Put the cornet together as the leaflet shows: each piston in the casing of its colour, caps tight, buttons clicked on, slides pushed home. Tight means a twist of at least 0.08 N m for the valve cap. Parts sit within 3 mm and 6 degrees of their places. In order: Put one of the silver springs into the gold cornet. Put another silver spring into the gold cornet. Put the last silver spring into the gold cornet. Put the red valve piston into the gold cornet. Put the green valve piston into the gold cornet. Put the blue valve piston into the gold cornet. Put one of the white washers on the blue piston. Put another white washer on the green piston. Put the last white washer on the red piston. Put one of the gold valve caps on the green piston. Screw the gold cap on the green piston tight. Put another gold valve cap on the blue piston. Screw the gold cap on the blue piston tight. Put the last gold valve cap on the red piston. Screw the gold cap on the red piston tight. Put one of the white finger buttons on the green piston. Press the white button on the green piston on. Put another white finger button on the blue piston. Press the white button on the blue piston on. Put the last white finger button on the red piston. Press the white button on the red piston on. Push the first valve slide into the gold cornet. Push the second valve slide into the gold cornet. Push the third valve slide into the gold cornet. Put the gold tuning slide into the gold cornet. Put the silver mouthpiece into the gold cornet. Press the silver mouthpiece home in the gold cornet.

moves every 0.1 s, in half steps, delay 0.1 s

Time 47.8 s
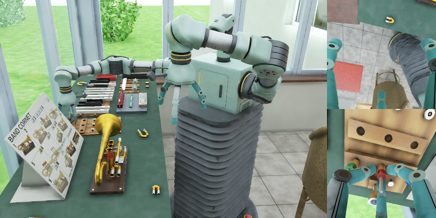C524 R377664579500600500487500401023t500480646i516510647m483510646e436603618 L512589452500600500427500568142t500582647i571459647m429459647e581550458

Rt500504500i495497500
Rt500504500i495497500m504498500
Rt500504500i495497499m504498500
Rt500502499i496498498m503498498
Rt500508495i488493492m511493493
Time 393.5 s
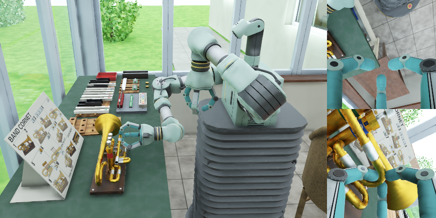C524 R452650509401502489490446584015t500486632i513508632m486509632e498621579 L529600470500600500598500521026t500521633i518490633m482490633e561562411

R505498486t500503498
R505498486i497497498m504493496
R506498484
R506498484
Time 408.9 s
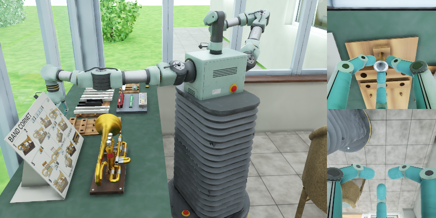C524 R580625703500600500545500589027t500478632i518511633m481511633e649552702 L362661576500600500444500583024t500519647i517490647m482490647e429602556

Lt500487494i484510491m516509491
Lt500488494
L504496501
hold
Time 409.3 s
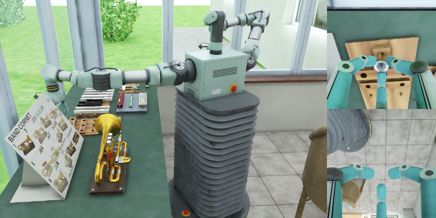C524 R579625703500600500545500589027t500478632i518511633m481511633e649552702 L362661576500600500444500583021t500518646i516490646m483491646e429602556

hold
L504476498
L507456501
L518428510503496500500
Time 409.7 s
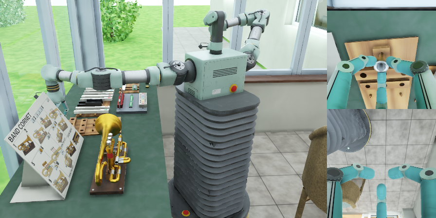C524 R579625703500600500545500589027t500478632i518511633m481511633e649552702 L362661577500600500444500583021t500518646i516490646m483491646e429602556

L533410523504490495500
L557404545508480491500
L579406564512472484500
L594412578514468481500
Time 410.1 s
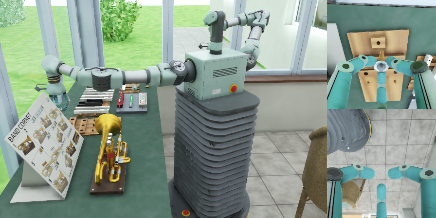C524 R580625703500600500545500589027t500478632i518511633m481511633e649552701 L366648580502600502440499580021t500518646i516490646m483491646e430601554

L602414584516466479500
L605416587516464479500
L606416585514464478500
L606418585514464478500
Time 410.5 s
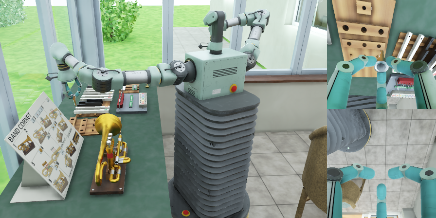C524 R580625703500600500545500589027t500478632i518511633m481511633e649552702 L382634594511599512426500567021t500518646i516490646m483491646e431601552

L606418585516464476500
L607418587517464478500
L607418584517464478500
L603422580516466479500
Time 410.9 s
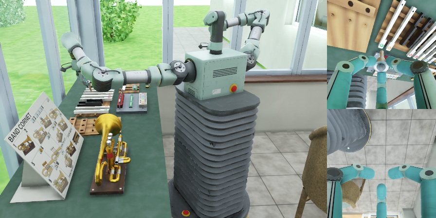C524 R580625703500600500545500589027t500478632i518511633m481511633e649552702 L399621608519595524414505551021t500518646i516490646m483491646e431600552

L592428574514470481500
L576440559512476484500
L557456545508482488500
L536472526505488491500
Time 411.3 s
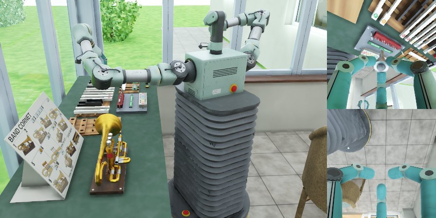C524 R580625703500600500545500589027t500478632i518511633m481511633e649552702 L414609621524591535407510535021t500518646i516490646m483491646e430598553

hold
hold
hold
hold
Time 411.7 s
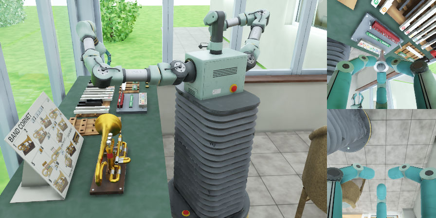C524 R579625703500600500545500589027t500478632i518511633m481511633e649552702 L419606625525589538406513531021t500518646i516490646m483491646e430597554

hold
B495502505
B487507515
B477512527
B467516537
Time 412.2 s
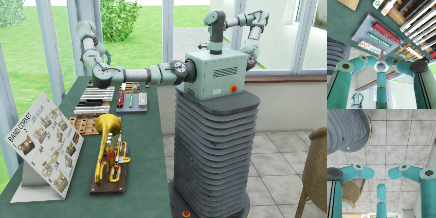C524 R578626702500600499543501590027t500478632i518511633m481511633e647552700 L418606621525589538405514529021t500518646i516490646m483491646e431597549

B458519546
B451522554
B446525561
B441526566
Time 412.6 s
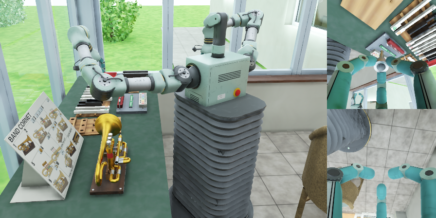C524 R566625683500600500531500595027t500478632i518511633m481511633e635552691 L418606582519589541402514517021t500518646i516490646m483491646e440597513

B438527570
B436528572
B436528572
B438527570
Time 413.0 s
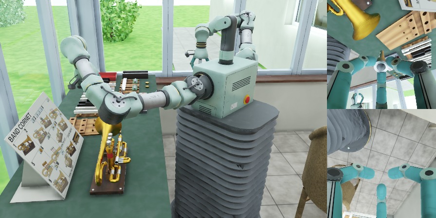C524 R551625653500600500512500599027t500478632i518511633m481511633e618552675 L427606525511589544401514497021t500518646i516490646m483491646e462597462

B441526566
B446525560
B452522553
B460518545
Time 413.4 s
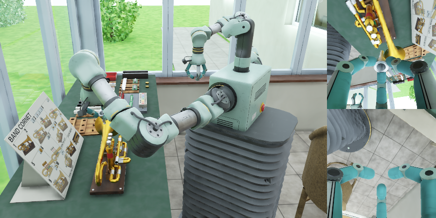C524 R544625622500600500493500600027t500478632i518511633m481511633e605553656 L447606472502589546403513478021t500518646i516490646m483491646e493597417

B469514536
B478511526
B488506514
hold
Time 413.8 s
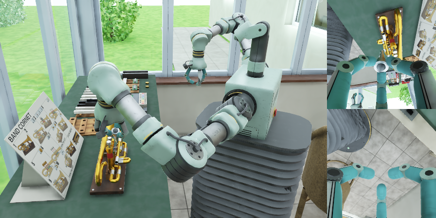C524 R543625604500600500481500598027t500478632i518511633m481511633e599553645 L463606444497589546406513467021t500518646i516490646m483491646e514596395

hold
hold
Lt500489495m515507492
hold
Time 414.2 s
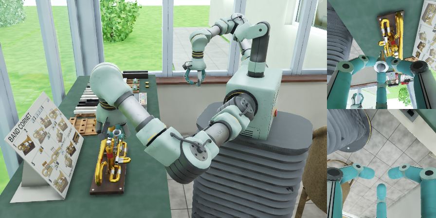C524 R542625604500600499481501598027t500478632i518511633m481511633e599553644 L463606443497589545407514467021t500518646i516490646m483491646e516597393

hold
hold
hold
hold
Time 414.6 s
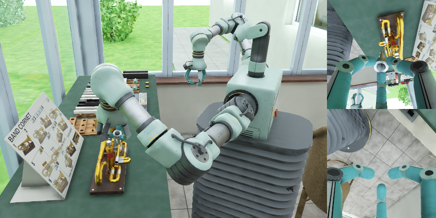C524 R543625602500600500481500598027t500478632i518511633m481511633e599552644 L463606442497589546407513467021t500518646i516490646m484490646e516597393

hold
hold
hold
L501510498511488494500
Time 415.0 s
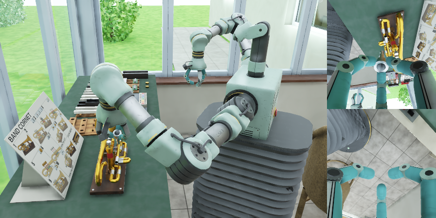C524 R543625603500600500481500598027t500478632i518511633m481511633e599552644 L463606442497589546407514467021t500518646i516490646m484490646e516597393

L501526496523472483500
L501548493538456472500
L501560490549444463500
L501568490555440455500
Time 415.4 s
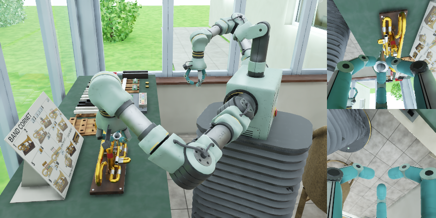C524 R543625603500600500481500598027t500478632i518511633m481511633e599552644 L463610442497584554413524458021t500518646i516490646m484490646e519601391

L499572492559440448500
L499574492559444442500e553562483
L499574492560448438500e547564489
L499574492560456435500
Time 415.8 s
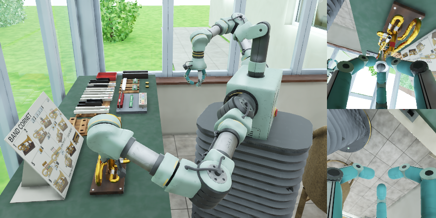C524 R543625603500600500481500598027t500478632i518511633m481511633e599552644 L462622441496564577442561446021t500518646i516490646m484490646e529611387

L499574492561460431500
L498574493561466428500
L498572493558472428500e507532504
L498556493545480443500e498526506
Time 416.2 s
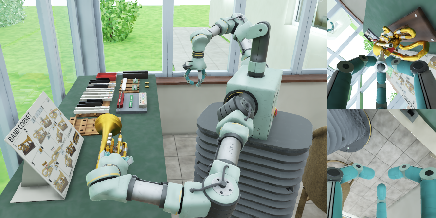C524 R543625603500600500481500598027t500478632i518511633m481511633e599552644 L462634440495535593484592464021t500518646i516490646m484490646e535619386

L498536496532488461500
L501522498521494473500
L503516500519498479500
L503516500517498480500e483492504
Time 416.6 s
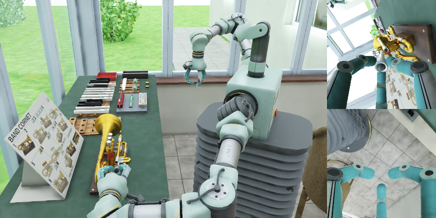C524 R543625603500600500481500598027t500478632i518511633m481511633e599552644 L461642439493516599513598485021t500518646i516490646m484490646e535623386

L503514500517498480500e475468502
L501514498516498479500e463440502
L495516506516498479500e445426511
L485518517514498481500e428432522
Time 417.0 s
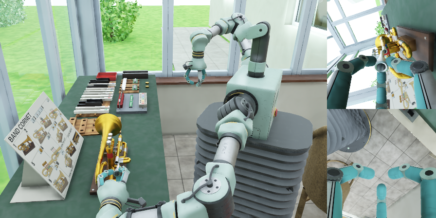C524 R543625603500600500481500598027t500478632i518511633m481511633e599552644 L461644439494507600524597494021t500518646i516490646m484490646e531619387

L484514521510498485500e438454522
L490510515
hold
hold
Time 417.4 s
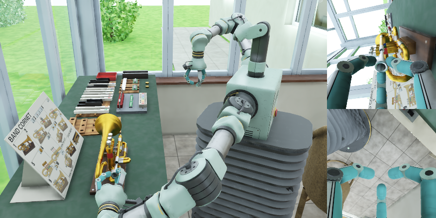C524 R542625603500600500481500598027t500478632i518511633m481511633e599552644 L458648441493501600534594502021t500518646i516490646m484490646e522610390

hold
hold
L503496505502500501500
L502496510504498501500
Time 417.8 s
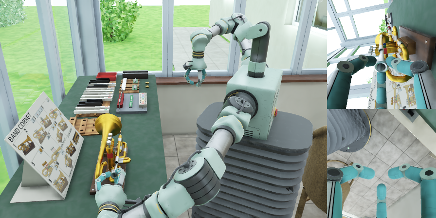C524 R543625603500600500481500598027t500478632i518511633m481511633e599552644 L458648441493500600534594502021t500518646i516490646m484490646e522610390

L504496511
L504496511506498500500
L502496513
L502496515
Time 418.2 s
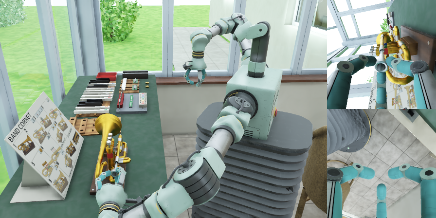C524 R543625603500600500481500598027t500478632i518511633m481511633e599552644 L458648443492498600534594505021t500518646i516490646m484490646e522610390

L501496517
L502494515
L502494510
hold
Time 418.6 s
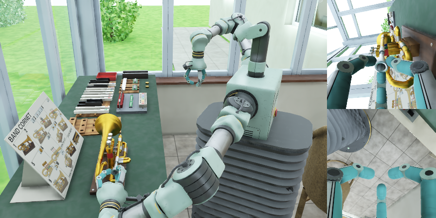C524 R543625603500600500481500598027t500478632i518511633m481511633e599552644 L458648446492497600534594505021t500518646i516490646m484490646e521609390

L503496503
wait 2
L503496505
L502496510
L502496513
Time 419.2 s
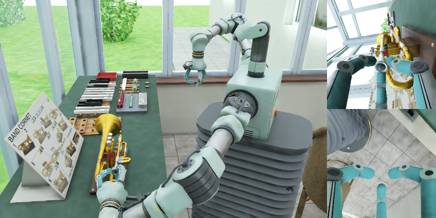C524 R543625603500600500481500598027t500478632i518511633m481511633e599552644 L458648446492497600534594505021t500518646i516490646m484490646e521609390

L502496513
L502496513
L502496513t500492496i488508493m511506495
Lt500497499i496503498m504502499
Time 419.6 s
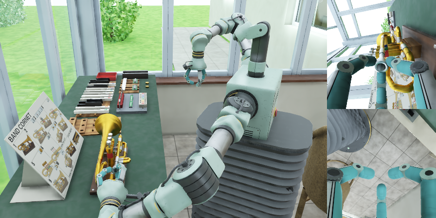C524 R543625603500600500481500598027t500478632i518511633m481511633e599552644 L458648448492497600534594506021t500518646i516490646m484490646e521609390

L502496507t500501500i501500500m499500500
Lt500502500i502499500m498499500
Lt500503500i503498500m497498500
Lt500503500i503498500
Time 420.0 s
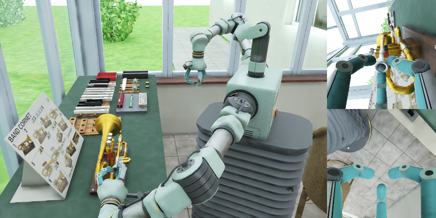C524 R543625603500600500481500598027t500478632i518511633m481511633e599552644 L458648449492497600534594506025t500520646i518490646m482490646e521609390

Lm498498500
Lm500499500
hold
L503496497t500501500m499500500
L504496493t500502500i501499500
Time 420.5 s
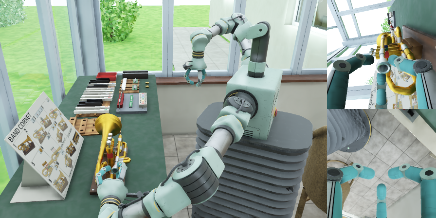C524 R543625603500600500481500598027t500478632i518511633m481511633e599552644 L458648449492497600534594506030t500523646i520488646m480488646e521609390

L504496480
L505494470e496496502
L502486467e496494502
L497478473e497494500
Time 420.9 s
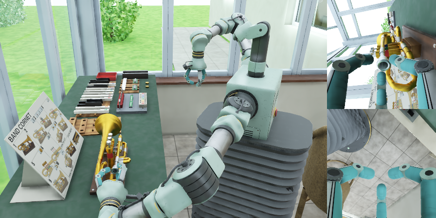C524 R543625603500600500481500598027t500478632i518511633m481511633e599552644 L458647446492497600534594506033t500525646i521487646m479488646e521609390

L493470486e498494499
L491468498e500496497
L493474508e498496499
L497484513e497496500
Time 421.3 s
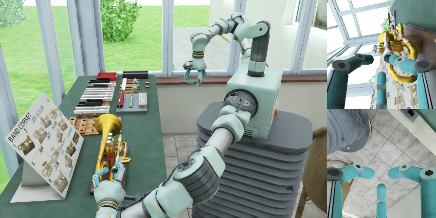C524 R543625603500600500481500598027t500478632i518511633m481511633e598552644 L457644443492497600534594505033t500525646i521487646m479488646e521608390

L500492516e496496502
L501494514e494496500
L502494513e494498500
L502496513e496498502
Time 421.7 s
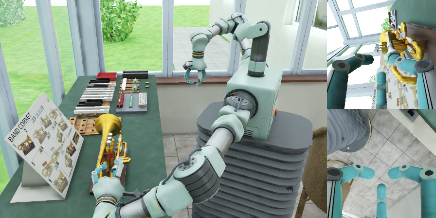C524 R543625603500600500481500598027t500478632i518511633m481511633e598552644 L456642445492497600534594505033t500524646i521487646m479488646e522608390

Lt500502501e496500502
L501496511
Lm499499501
Lt500504502
